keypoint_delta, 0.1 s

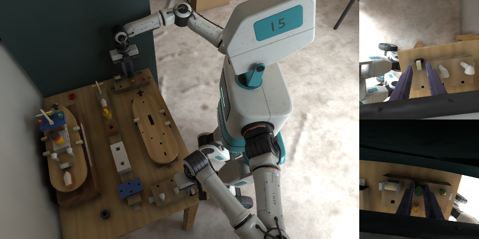R -266 964 909, 0 100 0, 92 0 39, 23. L 52 945 290, 1 100 1, -92 1 -38, 34. Base. Camera 1011, 0 84 54, 100 0 0

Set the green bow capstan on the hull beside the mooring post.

R500494500521500509479500491 L500500500499500500499500500 B500500500
